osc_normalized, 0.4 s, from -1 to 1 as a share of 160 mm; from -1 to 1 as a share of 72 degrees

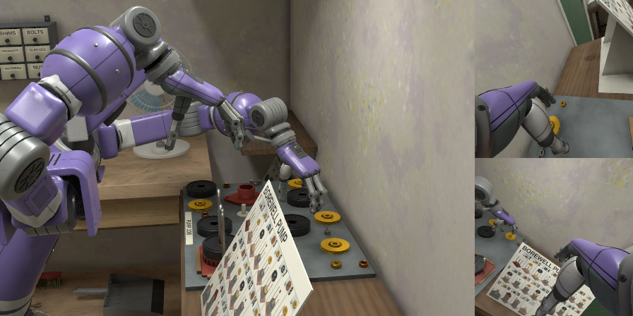R 379 -243 393, 0 0 -100, 100 0 0, 96, tips 15 -12 123, 21 106 124, 4 106 125, -13 107 122. L 606 34 144, -1 0 -100, -67 74 1, 79, tips 15 0 124, 24 -93 125, 7 -93 125, -10 -40 66. Base. Camera 344 -1233 707, 9 94 -33, 99 -10 -3

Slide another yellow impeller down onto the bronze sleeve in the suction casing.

[0.000, 0.000, 0.000, 0.000, 0.000, 0.000, -1.00, 0.000, 0.000, 0.000, 0.000, 0.000, 0.000, 0.000, 0.000, 0.000, 0.000, 0.000, 0.000, 0.455, 0.036, -0.332, 0.000, 0.000, 0.000, -0.64, 0.000, 0.000, 0.000, 0.000, 0.000, 0.000, 0.000, 0.000, 0.000, 0.000, 0.000, 0.000, 0.000, 0.000, 0.000]
